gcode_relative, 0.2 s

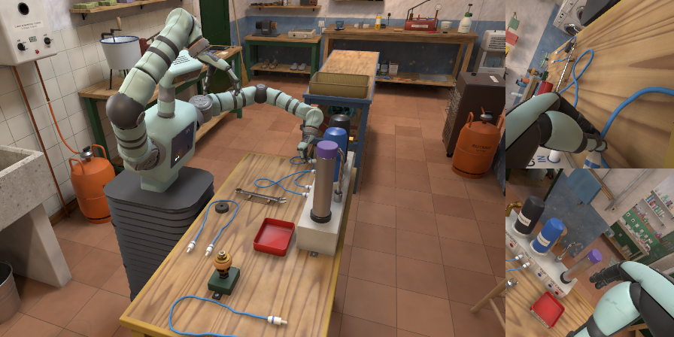R 370 -162 1345, 0 0 -100, 100 0 0, 81, tips 13 -10 103, 18 89 104, 3 90 105. L 565 280 898, 22 -10 -97, 41 91 0, 0, tips 14 -31 106, 14 -45 106, 5 -39 106. Base. Camera 771 -1090 1662, -27 82 -50, 95 30 -2

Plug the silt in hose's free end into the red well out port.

G4 P0
